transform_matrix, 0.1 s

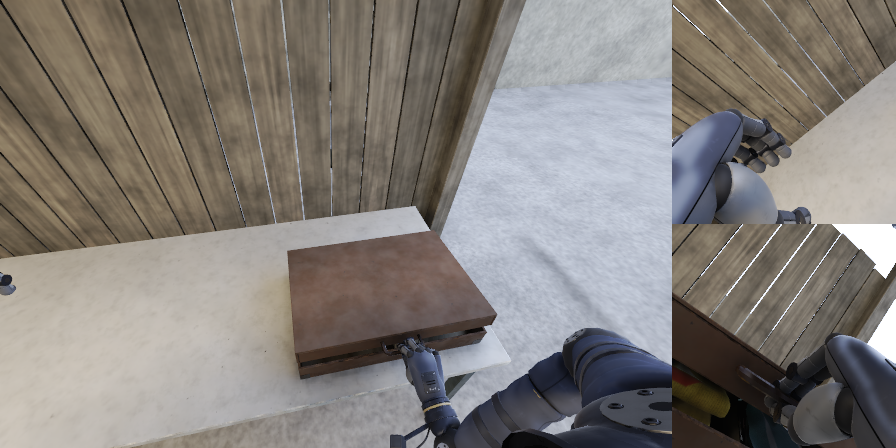R 372 -278 128, 80 -9 -60, 59 -7 80, 0, tips 15 44 123, 24 48 125, 5 45 121, -10 42 56, -22 42 51. L 420 330 533, 26 0 -97, -95 17 -26, 50, tips 15 -15 124, 21 -79 125, 4 -79 125, -13 -79 122, -27 -81 109. Base. Head -17 43. Camera 130 -25 843, 70 -22 -68, -30 -96 0
right matrix: 0.115 0.591 0.798 0.372 0.993 -0.070 -0.091 -0.278 0.002 0.803 -0.595 0.128; gripper: 0.000; thumb: 0.015 0.044 0.123; index: 0.024 0.048 0.125; middle: 0.005 0.045 0.121; ring: -0.010 0.042 0.056; little: -0.022 0.042 0.051
left matrix: -0.167 -0.951 0.260 0.420 -0.985 0.173 0.000 0.330 -0.045 -0.256 -0.966 0.533; gripper: 0.050; thumb: 0.015 -0.015 0.124; index: 0.021 -0.079 0.125; middle: 0.004 -0.079 0.125; ring: -0.013 -0.079 0.122; little: -0.027 -0.081 0.109
base: 0.000 0.000 0.000
head: -0.300 0.751

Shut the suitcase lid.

right matrix: 0.113 0.593 0.797 0.371 0.994 -0.067 -0.092 -0.277 -0.001 0.802 -0.597 0.128; thumb: 0.016 0.075 0.106; index: 0.017 0.028 0.114; middle: 0.005 0.036 0.115; ring: -0.011 0.042 0.057; little: -0.021 0.042 0.051
left matrix: -0.166 -0.951 0.260 0.419 -0.985 0.172 0.000 0.330 -0.045 -0.256 -0.966 0.533; ring: -0.013 -0.080 0.122; little: -0.027 -0.082 0.109
